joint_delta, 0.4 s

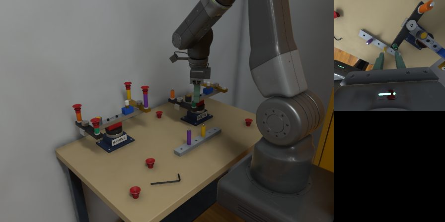R joints 7 28 104 0 47 137, 442 -110 969, 1 0 -100, 60 -80 1, 30. Torso joints 487. Base. Camera -165 622 1380, 65 -62 -44, -70 -72 -2

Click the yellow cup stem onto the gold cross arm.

R503515566503423668500 B500500500
